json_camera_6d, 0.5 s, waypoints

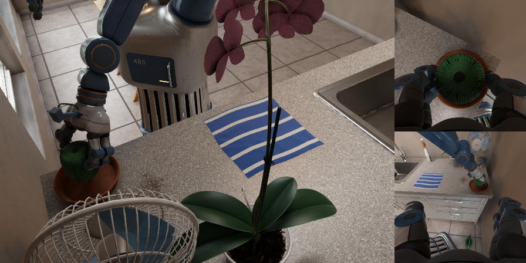R -352 -341 795, 53 82 -23, -84 46 -29, 115, tips 0 -72 116, 15 70 117, -15 70 117. L -255 48 674, -26 94 21, -87 -32 38, 63, tips 0 44 116, 15 -42 117, -15 -42 117. Camera 1505, -5 -70 -71
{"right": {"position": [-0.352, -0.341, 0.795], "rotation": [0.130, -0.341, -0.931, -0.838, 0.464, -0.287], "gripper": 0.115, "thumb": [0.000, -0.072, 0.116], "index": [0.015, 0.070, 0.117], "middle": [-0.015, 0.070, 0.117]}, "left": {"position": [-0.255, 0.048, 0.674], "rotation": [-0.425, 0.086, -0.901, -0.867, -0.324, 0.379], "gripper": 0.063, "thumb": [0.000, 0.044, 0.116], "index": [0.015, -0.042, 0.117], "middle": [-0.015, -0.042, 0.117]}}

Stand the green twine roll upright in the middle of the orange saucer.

{"right": {"position": [-0.352, -0.341, 0.795], "rotation": [0.131, -0.341, -0.931, -0.838, 0.464, -0.288], "gripper": 0.115, "thumb": [0.000, -0.072, 0.116], "index": [0.015, 0.070, 0.117], "middle": [-0.015, 0.070, 0.117]}, "left": {"position": [-0.254, 0.060, 0.688], "rotation": [-0.425, 0.085, -0.901, -0.867, -0.324, 0.378], "gripper": 0.049, "thumb": [0.000, 0.027, 0.112], "index": [0.015, -0.028, 0.114], "middle": [-0.015, -0.028, 0.114]}}
